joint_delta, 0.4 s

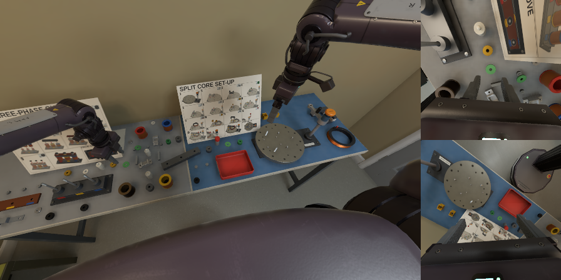R joints 141 56 -142 104 -77 24 89, 465 -352 314, 0 0 -100, -63 78 0, 110. L joints 90 39 -120 70 -61 10 11, 560 308 85, 0 0 -100, 93 -38 0, 44. Torso joints 871. Base. Camera 127 -18 711, 55 -14 -82, -24 -97 0

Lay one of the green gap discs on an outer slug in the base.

R500500500499500500500500 L434466497432548499486500 B500500500
